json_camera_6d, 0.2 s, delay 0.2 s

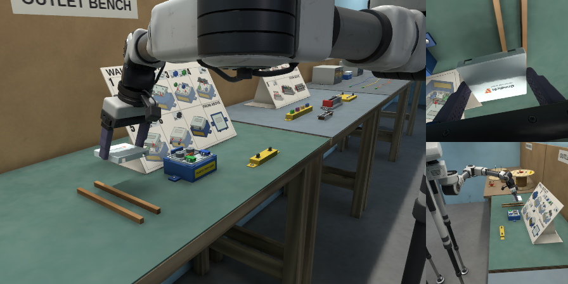R -202 15 723, -30 85 43, -60 19 -78, 85. Base. Camera 1139, -1 -95 -31
{"arm": {"position": [-0.202, 0.015, 0.723], "rotation": [0.743, 0.494, -0.452, -0.598, 0.185, -0.780], "gripper": 0.085}, "base": [0.000, 0.000, 0.000]}

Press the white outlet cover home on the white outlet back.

{"arm": {"position": [-0.109, -0.008, 0.774], "rotation": [0.745, 0.495, -0.448, -0.601, 0.206, -0.772], "gripper": 0.075}, "base": [0.000, 0.000, 0.000]}
